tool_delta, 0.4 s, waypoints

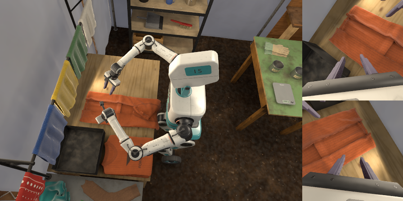R -265 1414 803, -33 93 -17, -71 -12 70, 60. L -281 1416 554, -30 93 21, 78 12 61, 60. Base. Camera 2304, 5 89 45, 100 -6 0

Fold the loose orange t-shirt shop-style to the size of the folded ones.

R521536515491511525490 L523465516510511474490 B500500500
